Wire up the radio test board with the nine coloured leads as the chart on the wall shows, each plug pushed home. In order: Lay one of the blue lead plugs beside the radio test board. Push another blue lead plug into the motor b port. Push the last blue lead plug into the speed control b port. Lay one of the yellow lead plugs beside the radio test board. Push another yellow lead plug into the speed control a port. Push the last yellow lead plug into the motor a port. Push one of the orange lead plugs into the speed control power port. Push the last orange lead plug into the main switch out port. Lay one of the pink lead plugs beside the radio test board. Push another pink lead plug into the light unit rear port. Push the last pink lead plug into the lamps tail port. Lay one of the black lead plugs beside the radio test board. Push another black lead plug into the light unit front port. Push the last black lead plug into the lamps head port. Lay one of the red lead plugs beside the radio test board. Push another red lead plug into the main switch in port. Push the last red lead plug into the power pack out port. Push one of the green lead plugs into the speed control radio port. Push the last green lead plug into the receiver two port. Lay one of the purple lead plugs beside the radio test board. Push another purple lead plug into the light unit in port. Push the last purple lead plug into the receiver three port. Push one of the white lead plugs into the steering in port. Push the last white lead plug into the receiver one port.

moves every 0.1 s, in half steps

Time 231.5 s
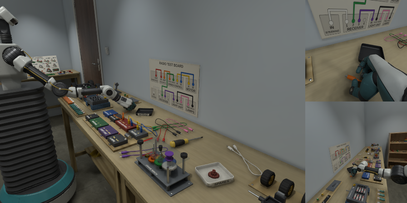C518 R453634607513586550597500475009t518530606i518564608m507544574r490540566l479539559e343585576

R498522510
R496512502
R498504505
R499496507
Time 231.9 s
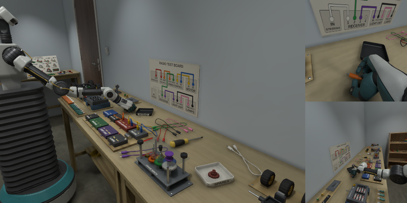C518 R454638609513586549597500475009t518530606i518564608m507544574r490540566l479539559e344584579

hold
hold
hold
hold
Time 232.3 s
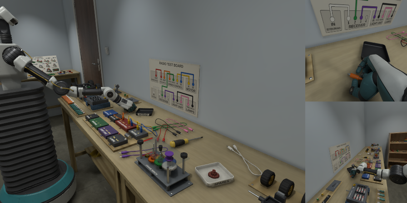C518 R454637610513586549597500475009t518530606i518564608m507544574r490540566l479539559e344584580

hold
R497500499t500505500i501495500
R497502499
Ri501495500
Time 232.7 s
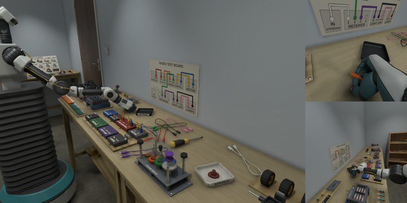C518 R454638609514586549597499474003t518534606i519560608m507544574r490540566l479539559e344583580

R496500500i500495500
Rt500501499i501496498
Rt501512493i503487492m500500498r500500498l500500498
Rt502521486i504479485m500500497r500500497
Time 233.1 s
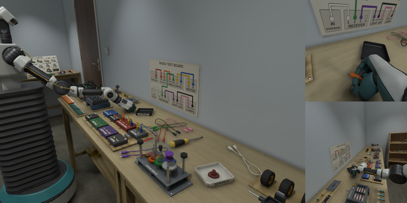C518 R454638609513586549597500474000t518535605i519557607m507544573r490540565l479540558e344583580

Rt503523485i505478484m500500497r500500497l501500497
Rm500500497r500500497
Rt503523485m500500497r500500497l501501498
R496496500m500500497r500500497l500500498
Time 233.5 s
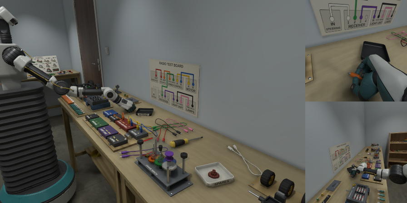C518 R454638609514586549597499474000t518536605i519557607m507544569r490540561l479540555e344583580

R496492500m500500497r500500497l500500498
R496486502
R496476502t502519488i504480487m500500497r500501497l500501498
R496464502t501515491i503484490m500500497l500501498
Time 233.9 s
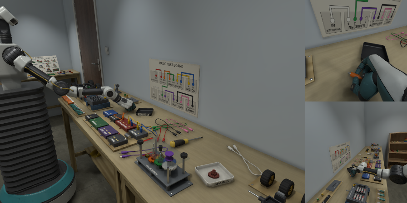C518 R454636610513586549597500474000t518536606i519557608m507544565r490541558l479540553e344584579

R496458500t501511494i503488493m500500497r500501497l500501498
R496468500t501510494m500501497l500501498
Rr499501499
hold
hold
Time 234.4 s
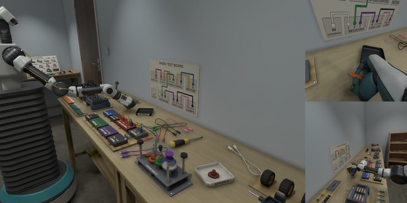C518 R453631609513586549597500474000t518535605i519556608m507545562r490542556l478542550e343585577

R498494501
R498478501
R498448501
R496418497497498499500
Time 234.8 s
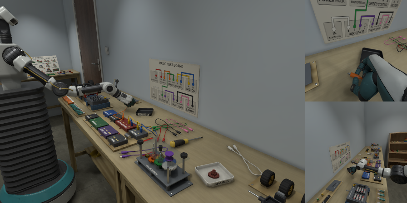C518 R454625610513586549597500474000t518535605i519556608m507545562r490542556l478542550e343585577

R497398493491492495500
R496400487480484490500t502513493i503487492m500500501r500501500
R494420478465472481500t502516491i503485490
R493444472452464479500t502515492
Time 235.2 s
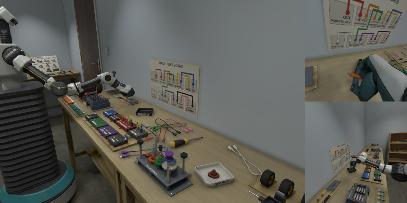C518 R453610607515591539598490485000t518536605i519556608m507545562r490542556l478542550e344584572

R493464468447462477500t501511495i502489494r500501499
R493476468447462477500
R492484469447462477500r500501500
R492488469445462478500
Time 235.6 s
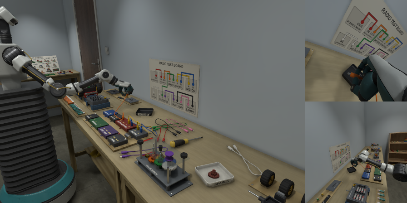C518 R453605599524597509595475518000t518535606i519556608m507545563r490543555l478542550e343585569

R491492467447464477500
R490494465446466479500
R490494460443468478500
R487494455441468479500
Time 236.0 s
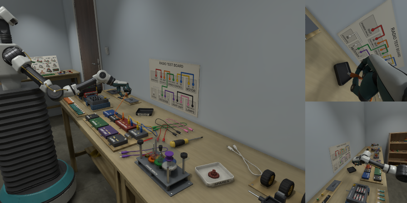C518 R452604591539590480583474549000t518535606i519556608m507545563r490544556l478542550e340587564

R482496444441470479500
R474494426444474480500
R465494404448478480500
R459492396462484485500
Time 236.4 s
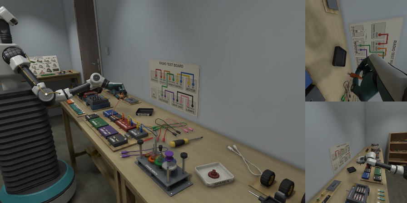C518 R448603572558568456568489573000t518535606i519556608m507545563r490544556l478542550e334590549

R460492402480490492500t502512494i503488493
R463502418495492498500t502511494i502489493
R469518431500492504500i502489494
R475530448501494506500
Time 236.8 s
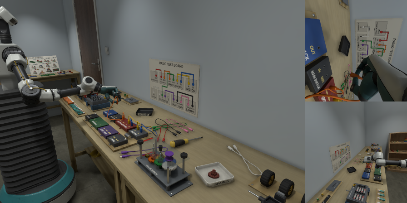C518 R441605556562565456563493578000t518535606i518556608m507545563r490544556l478542550e327578523

R485538469
R496548487
R506560495
R510554497498498501500
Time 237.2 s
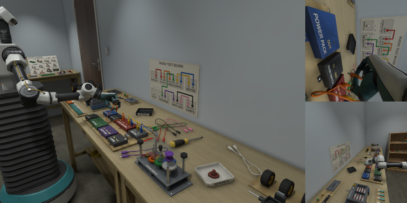C518 R441616553561566457562493578000t518535606i519556608m507545563r490544556l478542550e324579522

R511534499
R513510498
R519502498
R517498499
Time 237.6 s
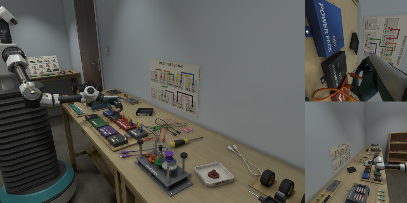C518 R444619552561566457562494578000t518535606i519556608m507545563r490544556l478542550e325584527

R509496500
hold
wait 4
R497496504
hold
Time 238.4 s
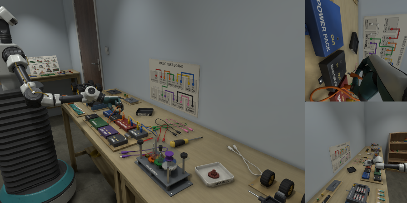C518 R445619552561566457562494578000t518535606i519556608m507545563r490544556l478542550e326584529

hold
hold
R500508500
R500520500498500496500
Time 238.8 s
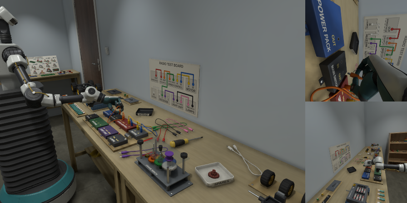C518 R445621552562566457562494578000t518535606i519556608m507545563r490544556l478542550e326584529

R500522500
R500512500
hold
hold
